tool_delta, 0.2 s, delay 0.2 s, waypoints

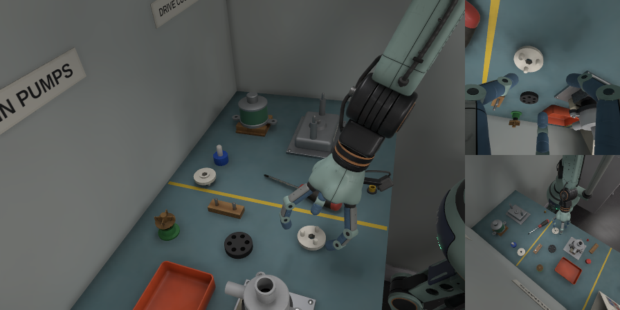R 88 512 426, -37 93 -5, -34 -19 -92, 79, tips 0 -48 146, 41 24 146, -41 24 146. Base. Camera 1473, -7 62 78, 99 11 0

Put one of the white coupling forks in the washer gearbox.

R500496501501503499501t500500500i500500500m500500500 B500500500
